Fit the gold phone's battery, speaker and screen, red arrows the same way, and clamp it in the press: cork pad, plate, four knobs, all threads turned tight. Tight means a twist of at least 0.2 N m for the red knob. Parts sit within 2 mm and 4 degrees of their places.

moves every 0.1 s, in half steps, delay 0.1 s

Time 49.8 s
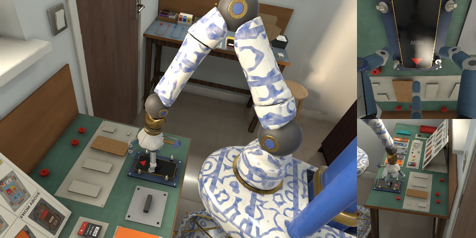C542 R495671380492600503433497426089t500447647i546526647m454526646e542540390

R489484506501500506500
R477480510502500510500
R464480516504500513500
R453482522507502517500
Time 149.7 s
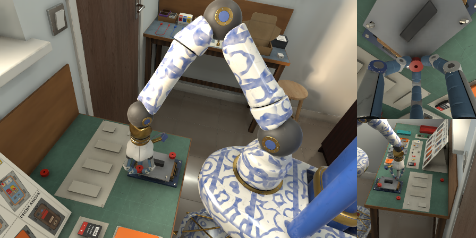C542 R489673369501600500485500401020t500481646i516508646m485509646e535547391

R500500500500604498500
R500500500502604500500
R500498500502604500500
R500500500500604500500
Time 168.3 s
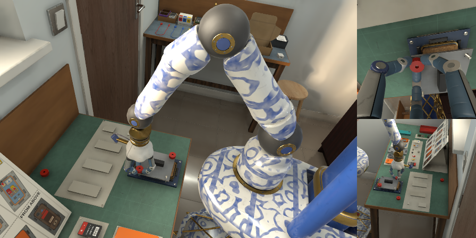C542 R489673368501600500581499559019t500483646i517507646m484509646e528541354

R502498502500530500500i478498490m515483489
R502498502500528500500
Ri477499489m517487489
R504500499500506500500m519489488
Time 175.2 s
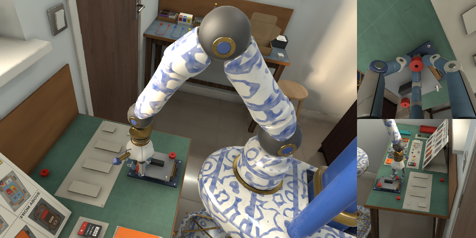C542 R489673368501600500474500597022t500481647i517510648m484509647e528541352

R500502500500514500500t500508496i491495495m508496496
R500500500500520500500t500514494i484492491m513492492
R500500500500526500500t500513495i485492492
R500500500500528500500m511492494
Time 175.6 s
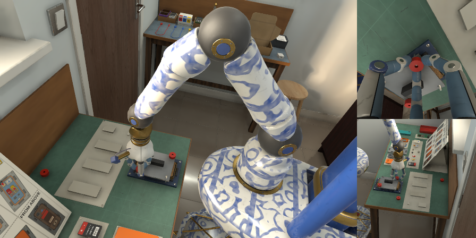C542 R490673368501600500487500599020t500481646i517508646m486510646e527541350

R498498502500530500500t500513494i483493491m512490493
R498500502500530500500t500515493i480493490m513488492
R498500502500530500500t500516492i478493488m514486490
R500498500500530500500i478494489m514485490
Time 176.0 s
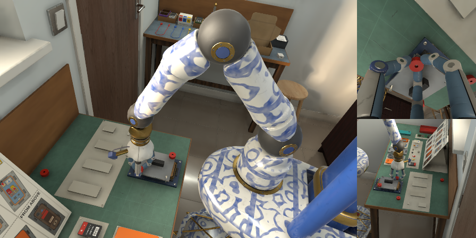C542 R489673368501600500509500600020t500482647i517506646m487511646e527542348

R502498500502530500500i479495490m514484490
R502498500502530500500i479496490m513482490
R500498500500530500500
R500500500500530500500i478497490m512481490
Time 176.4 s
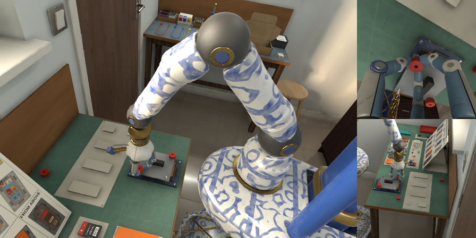C542 R489673368501600500531499595019t500482647i516506646m487512646e527542346

R500500502500530500500
R500498502500530500500
R500498502500530500500i477498489m512481489
R502500502502530500500
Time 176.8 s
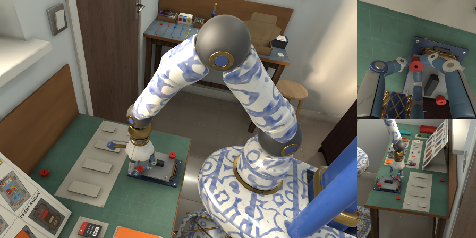C542 R489673368501600500551500586019t500482646i516505646m486512646e526543344

R502500500502530500500i479500490m513479488
R504500499500532500500
R504500499500528500500t501516492i479502491m512477488
R502500498500518500500
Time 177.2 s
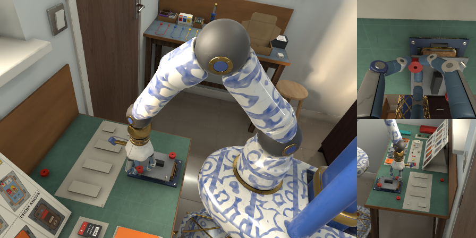C542 R489673369501600500567499574019t500481647i514506645m486512646e526543342

Ri484495492m510477489
hold
hold
R500490500t500509496i492497496m507489495
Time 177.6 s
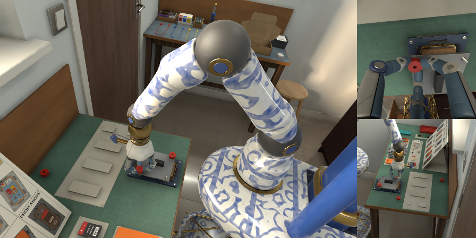C542 R489673369501600500572499569019t500481647i512510645m487512646e526544341

R500480502500498500500t500501500i499500500m501500500
R501468508501484506500t500499500i500501500m499500500
R501458516504464511500t500499500i502501500m499501500
R503468530509438515500t500496500i506503500m496502500
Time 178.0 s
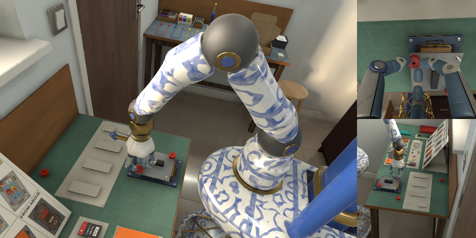C542 R489667371497600501562501578020t500480647i512510646m486512646e531539343

R503482542513414518500t500494500i510503501m492502501
R502490548519404517500
R502494548522402512500i506501501
R502496544525400506500m497500500
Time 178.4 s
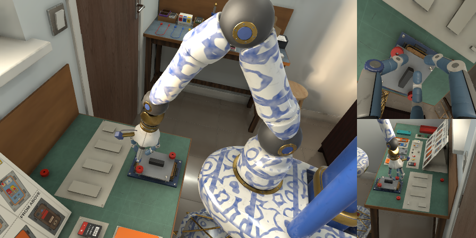C542 R489664379483598506507495600034t500474647i520513646m479514647e537534353

R502498546526402500500i502500500
R500502547525402494500
R500504547525402490500
R500504549524402488500
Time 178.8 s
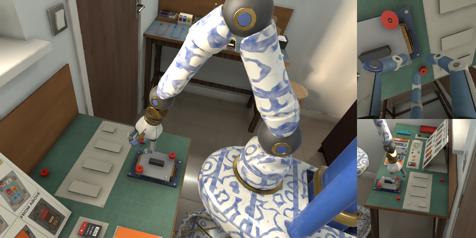C542 R489664391479597510431478569036t500474647i523513646m477514647e540534367

R500506549522402486500
R500510549520402484500
R500514547517402483500
R500520547518402485500
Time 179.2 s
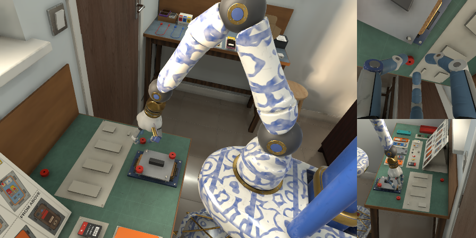C542 R490667401483598510402483499036t500474647i523513646m477514647e540536378

R500526545516406487500
R500532535510428490500
R500534522507454495500
R501522508504478499500
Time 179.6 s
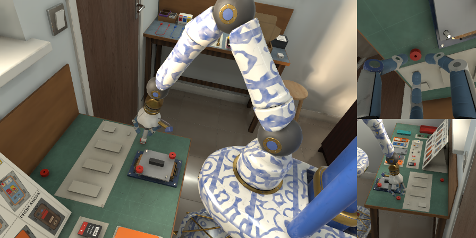C542 R490673409485598509416492446036t500474647i523513646m477514647e539542389

R500506502
hold
hold
R496510499
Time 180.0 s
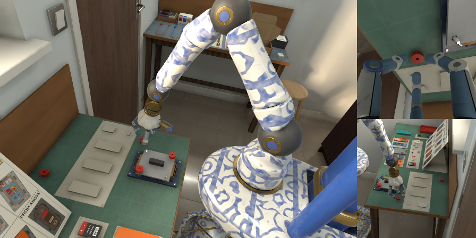C542 R489674409484598509417492444036t500474647i523513646m477514647e538543389

R494520499
R494522499
R498518500
R502514500
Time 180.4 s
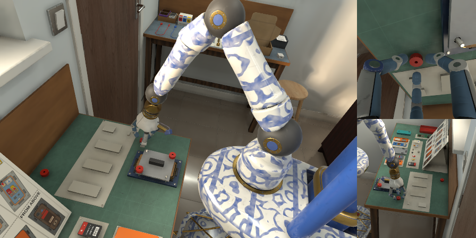C542 R488678409484598509417492444036t500474647i523513646m477514647e535545390

R500512500
R500508500
hold
hold
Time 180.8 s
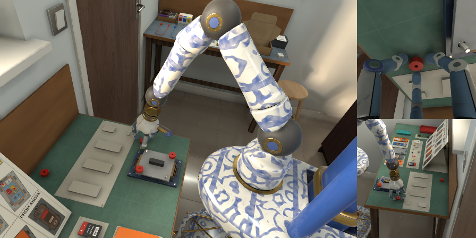C542 R488680409484598509417492444036t500474647i523513646m477514647e534547390

Rt500504500i498499500m502498500
Rt500506500i496498500m504497500
Rt500506500m504497500
Rt500506500i496498500m505497500
Rt500506500i496498500m505497500
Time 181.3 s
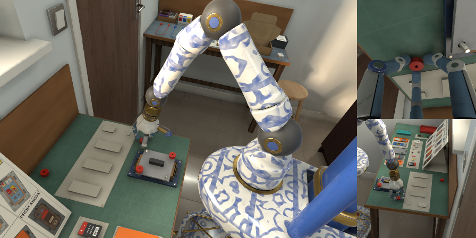C542 R489680409484598509417492444026t500480647i519511646m481511647e534547390

Rt500506500i496498500m505497500
Rt500502499i499499499m502499499
Rt500504497i495496497m506496496
Rt500507496i490494495m510494494
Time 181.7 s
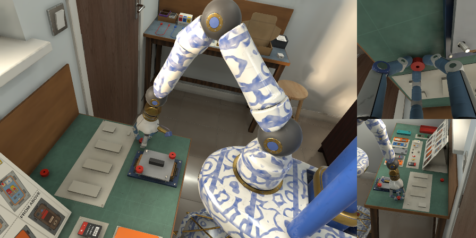C542 R489680409484598509417492444023t500483647i518510647m483510647e534547390

Rt500509495i488494494m511493494
Rt500509496m510494495
R500496500i489495495
R502492500
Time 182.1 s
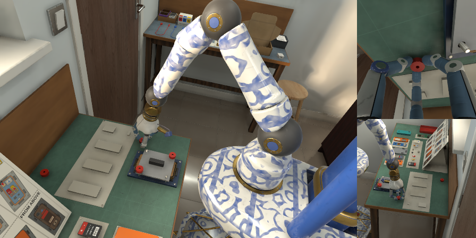C542 R488680409484598509417492444021t500483646i517510646m484509646e534547390

R504486497
R504482497
hold
R500496500
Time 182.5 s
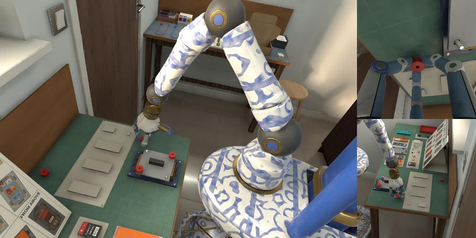C542 R489677409484598510417492444021t500483646i517510646m484509646e536545389

hold
hold
R500490500500498500500
R502482498500490498500
R503472491501466494500
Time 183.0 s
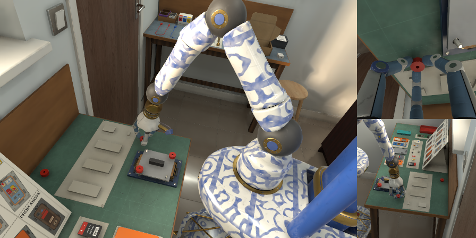C542 R489677409484598509418492444021t500483646i517510646m484509646e536544389

R502466486502440489500
R503468481504420489500
R504472477505410491500
R506478477505406493500
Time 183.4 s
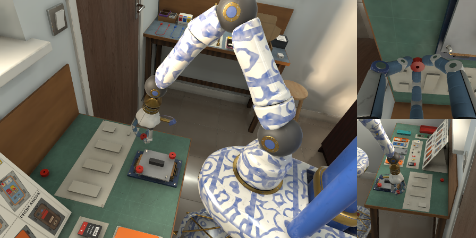C542 R490669405488599505454499411021t500483646i517510646m484509646e545542395

R506482477506404497500
R506484477506404501500
R506486477504404501500
R506490477504404499500
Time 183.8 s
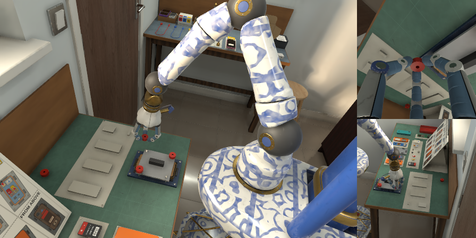C542 R491666401489599502516504401021t500483646i517510646m484510646e550541398

R504492477502406498500
R504492477497406496500
R504494479493406493500
R504498479488410490500
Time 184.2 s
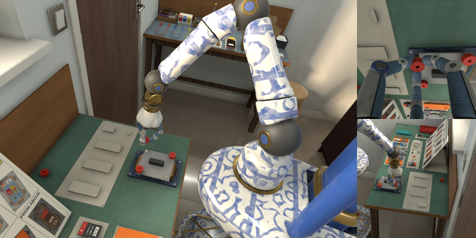C542 R492664395492600495577503436021t500483646i517510646m484510646e555545407

R501502482486420488500
R500502488490450492500
R501502496495482497500
hold
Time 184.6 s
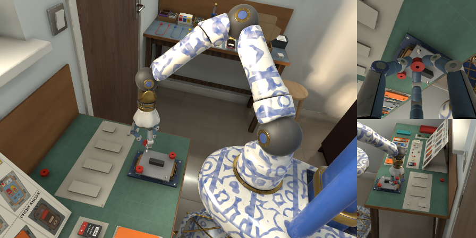C542 R493664391506599485599493488021t500483646i517510646m484510646e555556416

hold
R502512502502500500500
R504522501504500499500
R502526502
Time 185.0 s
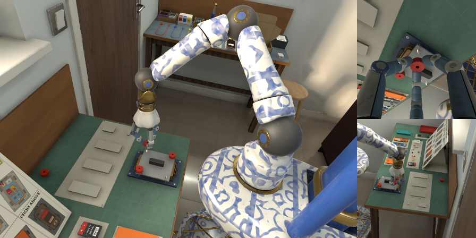C542 R494666392506599486599492488021t500483646i517510646m484510646e554557416

R500524502
R500520502
R500516500
R500512498
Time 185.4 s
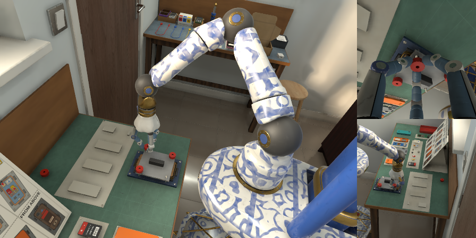C542 R494670392506599486599492488021t500483646i517510646m484510646e552559417

R500510500
R500506500
R502504500502500500500
hold
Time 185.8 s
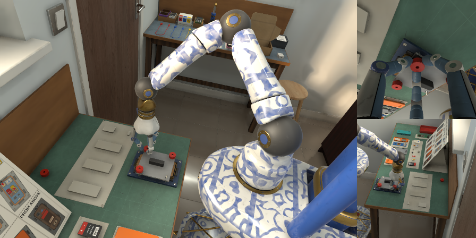C542 R494672392506599487599492488021t500483646i517510646m484509646e551559417

hold
R502502500507502503500t500510496i487493494m511493495
R504500497515506506500t500511495i486492493m513492494
R505500495519514505500i486492493m514492493
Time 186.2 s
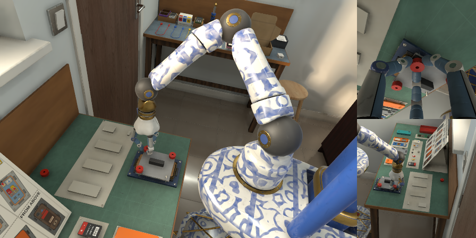C542 R494672392504599491599495486020t500483646i517510646m484509646e550556414

R506500497517528505500t500512494m513492493
R506502499511560502500i485494493m512492494
R504502499504590499500
R504502499502602498500e485482470
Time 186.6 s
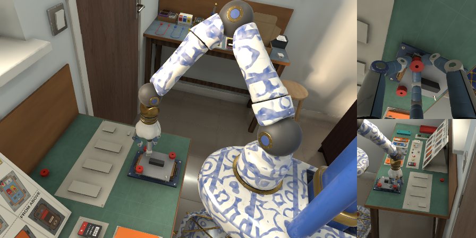C542 R494672392500600500589500455020t500482647i517508646m485508645e546549406

R504502499502606498500
R504502499500606498500
R504502499500606500500
R504502497500606500500
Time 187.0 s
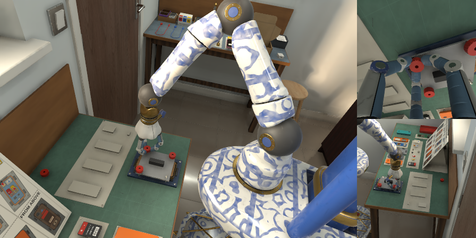C542 R494672392500600501531501405020t500482646i517508646m485508646e543546399

R504502497500606498500
R504502497500606498500
R502502498500606498500
R502502498500608500500
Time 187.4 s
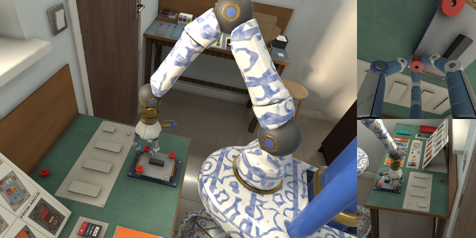C542 R494672392500600501454501411020t500483646i516509646m484508646e540543391

R502502498500608500500
R501502496500606500500
R502502498500606500500
R502502498498606500500
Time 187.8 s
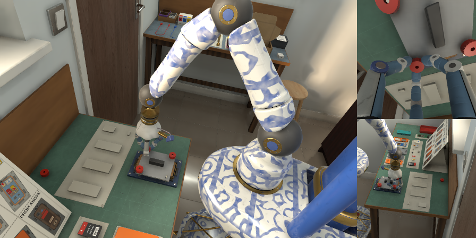C542 R494672392500600502404501471020t500483646i516509646m484508646e537541383

R500502498498606500500
R500502498500606500500
R500502498500606500500
R500502498500606500500
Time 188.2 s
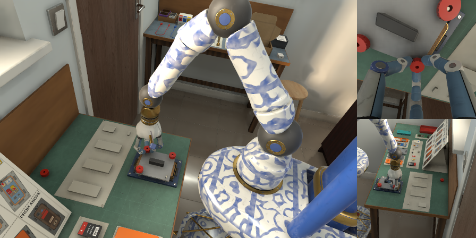C542 R494672391500600501412500547020t500483646i517509646m484509646e534540376

R500502500500606500500e488502478
R500502500500606500500
R500502500500606502500
R500502500500606502500
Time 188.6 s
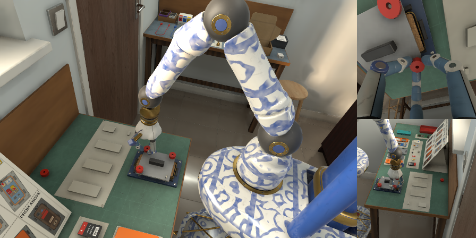C542 R494672391501600501472499596020t500483646i517509646m485509646e531540371

R500502500500606502500
R500502500500606502500
R502502502500606500500
R502504502500606500500
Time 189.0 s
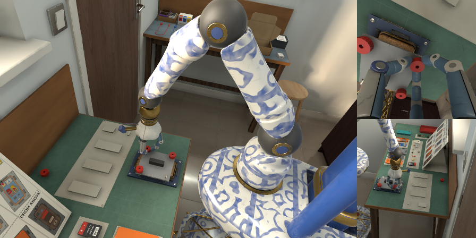C542 R494672391501600501548499588020t500483646i517509646m485509646e528541364

R502504502500606502500i484494492m511492494
R502502502500606502500
R502502502500608500500
R504504499500608500500
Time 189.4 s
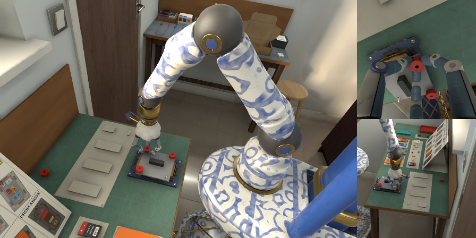C542 R494672391500600501593500536020t500483646i517508646m485508646e526543358

R504502499502598502500
R504502499502562500500
hold
R504502501500504500500
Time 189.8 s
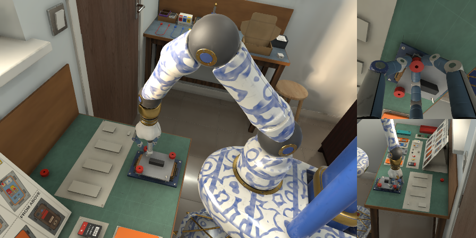C542 R494672391500600501596500472020t500482646i517508646m484508646e523545351

hold
hold
R502502500500498498500t501510496i489495495m509495496
R500500500500494498500t500503499i496498499m503498499
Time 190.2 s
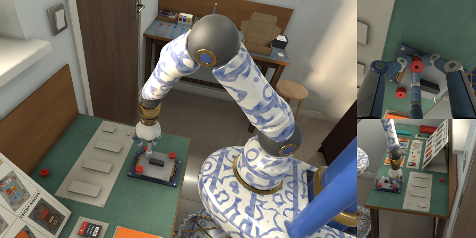C542 R494672391500600501596500470020t500482646i516509645m484507646e523545351

R500500500500486500500t500499500i501500500m499500500
R500500500500472500500t500499500i501500500m499501500
R500500500500440498500t500498500i501501500m499501500
R500500500500410498500t500498500i502501500m499502500
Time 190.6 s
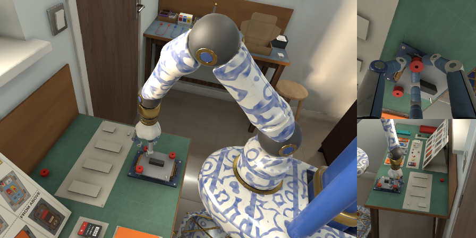C542 R494672391501600501599499488024t500480647i518510646m482508646e524544354

R500500500500398500500t500496499i503502499m497502499
R500498500498396500500i502501499
R500498500500394498500t500497500i501501500m498502500
R500500500500394498500i501501501m499502501
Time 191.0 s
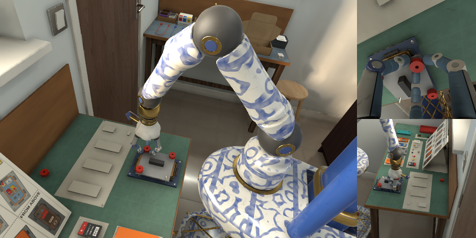C542 R494672391501600501586499552029t500477646i520511645m480510645e526542359

R500500500498396500500m499502501
R500498500498396500500
R502500500500394500500
R500500500500394500500
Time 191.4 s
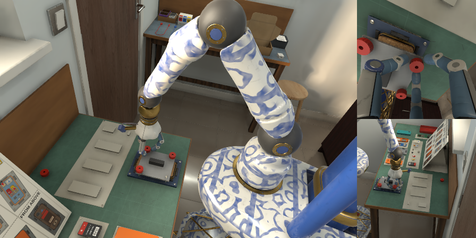C542 R494672391501600501522499597033t500475647i521512646m479512646e529541366

R500500500500396498500
R500500500500396498500
R500500500500396500500
R500498500498396500500
